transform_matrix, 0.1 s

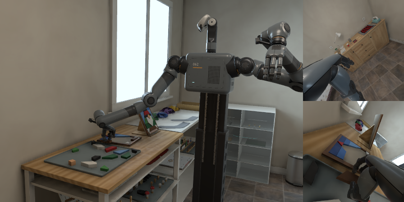R 259 -637 43, 1 -1 -100, -100 9 -1, 12, tips 17 26 108, 26 65 109, 6 44 66, -13 42 59. L 480 371 557, 0 0 -100, -100 0 0, 96, tips 17 13 122, 29 -106 123, 6 -107 125, -18 -107 121. Base. Camera 1663 438 603, -87 -46 -15, -47 88 3
right matrix: -0.093 -0.996 0.007 0.259 -0.996 0.093 -0.009 -0.637 0.008 -0.008 -1.000 0.043; gripper: 0.012; thumb: 0.017 0.026 0.108; index: 0.026 0.065 0.109; middle: 0.006 0.044 0.066; ring: -0.013 0.042 0.059
left matrix: 0.000 -1.000 -0.001 0.480 -1.000 0.000 0.000 0.371 0.000 0.001 -1.000 0.557; gripper: 0.096; thumb: 0.017 0.013 0.122; index: 0.029 -0.106 0.123; middle: 0.006 -0.107 0.125; ring: -0.018 -0.107 0.121
base: 0.000 0.000 0.000

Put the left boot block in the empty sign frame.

right matrix: -0.152 -0.988 0.006 0.246 -0.988 0.152 -0.004 -0.664 0.003 -0.006 -1.000 0.060; gripper: 0.000; thumb: 0.018 0.028 0.107; index: 0.026 0.062 0.108; middle: 0.006 0.044 0.065; ring: -0.013 0.042 0.058
left matrix: 0.000 -1.000 0.000 0.480 -1.000 0.000 0.000 0.371 0.000 0.000 -1.000 0.558
